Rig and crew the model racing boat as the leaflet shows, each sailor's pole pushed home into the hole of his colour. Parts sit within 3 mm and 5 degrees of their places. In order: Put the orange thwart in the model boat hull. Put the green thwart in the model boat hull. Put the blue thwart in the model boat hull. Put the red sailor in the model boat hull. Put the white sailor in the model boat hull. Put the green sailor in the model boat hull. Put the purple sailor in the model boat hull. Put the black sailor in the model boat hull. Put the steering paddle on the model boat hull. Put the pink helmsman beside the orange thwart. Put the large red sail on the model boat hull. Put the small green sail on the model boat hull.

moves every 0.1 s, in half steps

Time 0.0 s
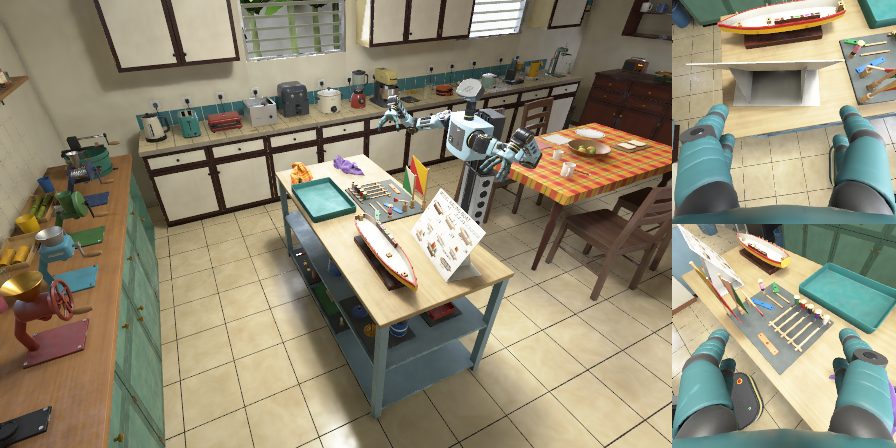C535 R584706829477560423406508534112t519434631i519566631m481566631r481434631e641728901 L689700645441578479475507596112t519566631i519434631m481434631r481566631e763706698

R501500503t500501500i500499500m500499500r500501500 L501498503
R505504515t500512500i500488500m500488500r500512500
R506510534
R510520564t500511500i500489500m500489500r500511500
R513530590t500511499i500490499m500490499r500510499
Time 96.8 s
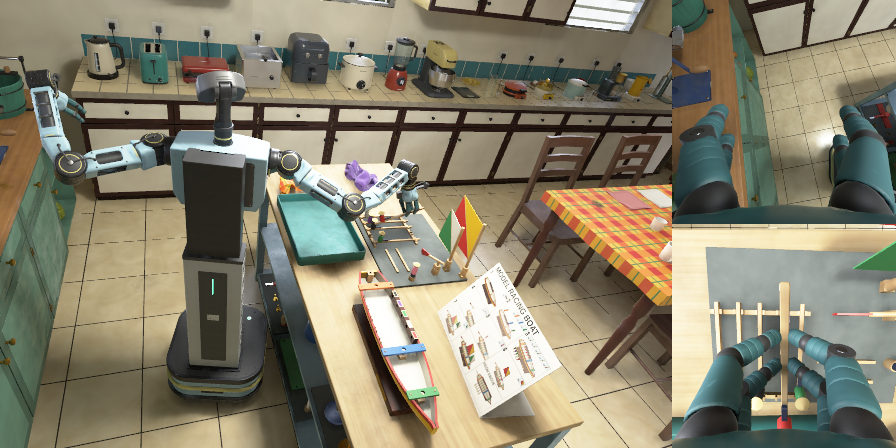C536 R623760645532594508530498405003t519491631i519511631m481510631r481491631e551732593 L276703645487578562599508511112t519566631i519434631m481434631r481566631e319710565

R496408491507496465500
R497430495504498474500
R499458498502498484500
hold
R500494500500500498500
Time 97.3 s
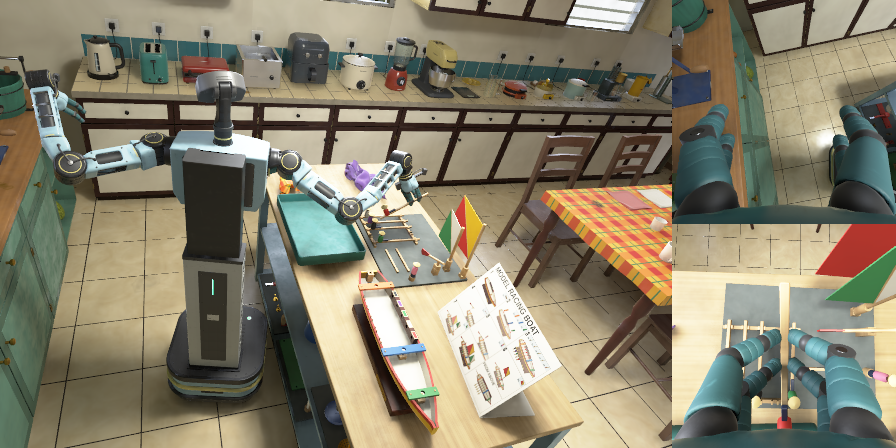C536 R623746644548587512532495405003t519491631i519511631m481510631r481491631e549733589 L276703645487578562599507511112t519566631i519434631m481434631r481566631e319710565

hold
hold
B500500499
B498500493
B494501481
B490502468
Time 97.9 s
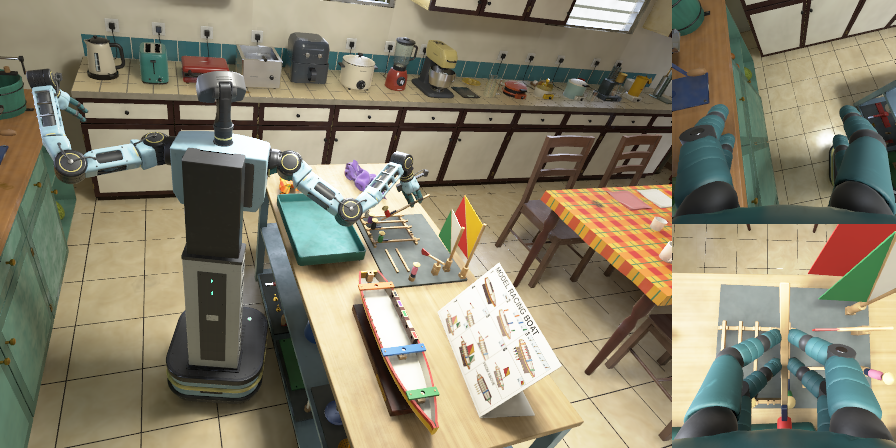C536 R624746638549587510529495404003t519491631i519511631m481510631r481491631e549733584 L278703649489578562599507508112t519566631i519434631m481434631r481566631e318710567

B487503456
B484504445
R499498498 B481505436
Rt500511495i500481490 B479506430
B478506427
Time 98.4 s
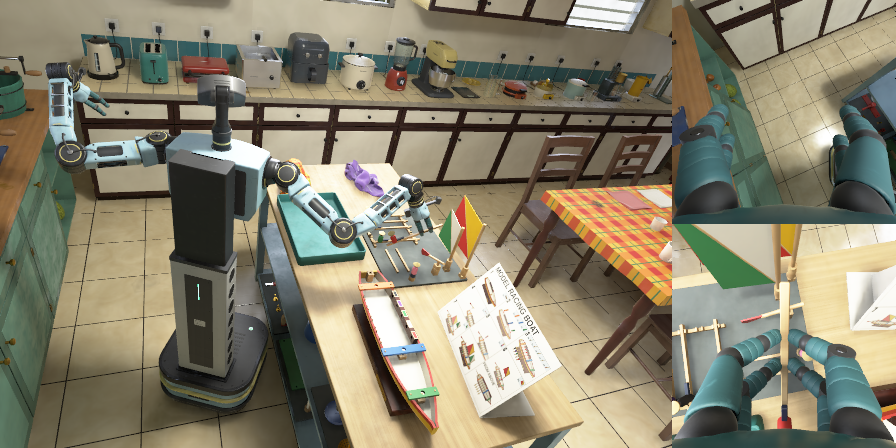C536 R627746586550587500508495400003t519491631i519511631m481510631r481491631e542733550 L291703671502578563599508487112t519566631i519434631m481434631r481566631e312710583

B478506426
B479506428
B480505432
B482505439
B485504448
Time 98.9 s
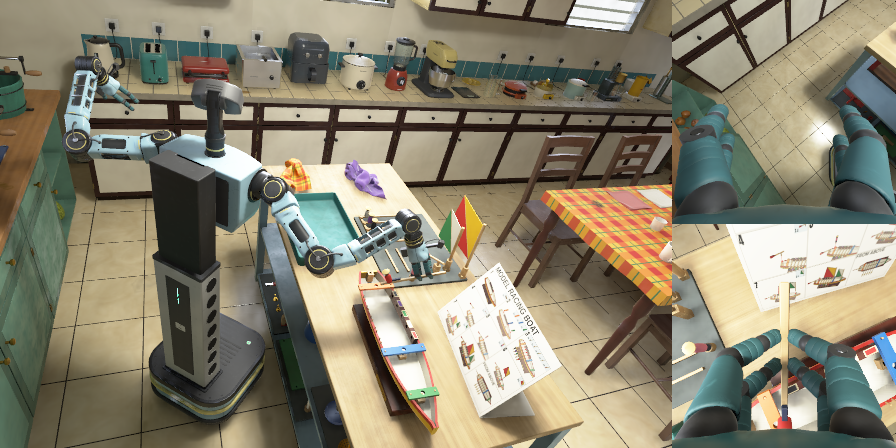C536 R615746524548587487482496402003t519491631i519510631m481510631r481491631e523733512 L313703694519578560592507461112t519566631i519434631m481434631r481566631e310710603

B488503459
B491502471
B495501484
hold
hold
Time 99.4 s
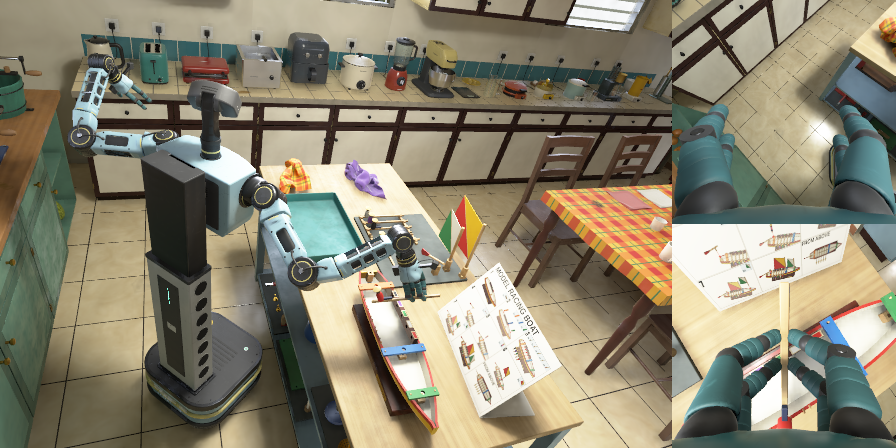C536 R606746503547587483472496404003t519491631i519510631m481510631r481491631e514733499 L322703700525578558588507453112t519566631i519434631m481434631r481566631e311710611

hold
hold
hold
R476508488501496504500
R453518474501490511500
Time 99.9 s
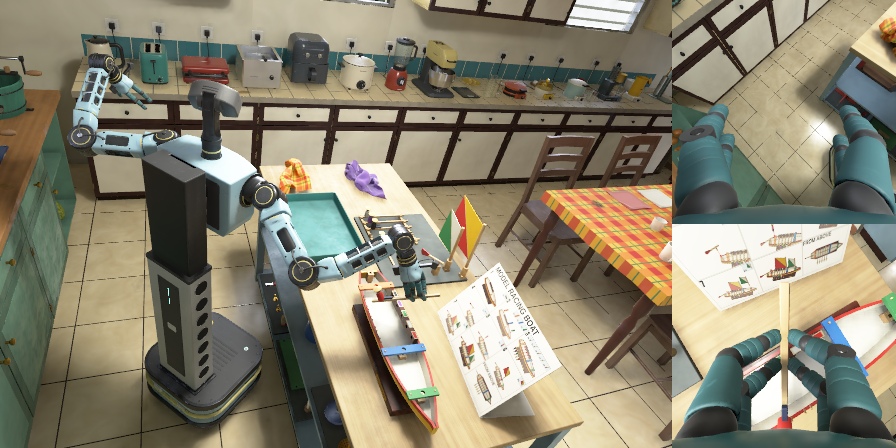C536 R606746503546587483473495404003t519491631i519510631m481510631r481491631e514733499 L322703700524578558588507453112t519566631i519434631m481434631r481566631e311710611

R427530455501482519500
R412538440502476525500
R413544435503472530500
R428546434502468533500
R451544440501466535500
